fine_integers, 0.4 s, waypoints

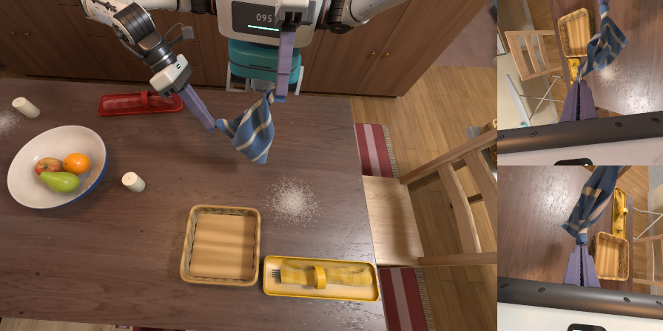R 515 -83 247, 27 57 -78, 91 11 40, 2. L 487 88 377, 63 9 -77, -76 -10 -64, 3. Base. Camera 854 82 754, -42 -7 -90, -19 98 2
51494,-8307,24665,-17473,-22272,-9828,194,48683,8841,37707,-19224,16823,-6037,276,0,0,0

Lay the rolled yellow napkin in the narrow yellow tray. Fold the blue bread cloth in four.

51299,-8240,22796,-16030,-21004,-10079,4798,48696,8289,39695,-19161,16782,-6098,585,-5,0,0
